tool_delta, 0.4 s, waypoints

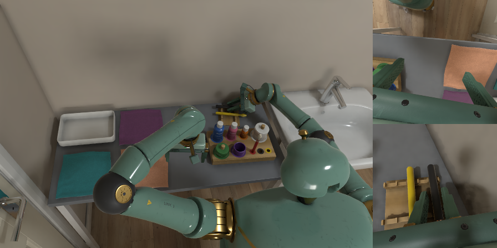R 267 965 869, -67 72 21, 4 -24 97, 25. L 45 816 488, 0 100 0, -100 0 -1, 110. Base. Camera 996, 5 79 62, 100 -6 0

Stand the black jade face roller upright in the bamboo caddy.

R500500500500500500494 L500500500
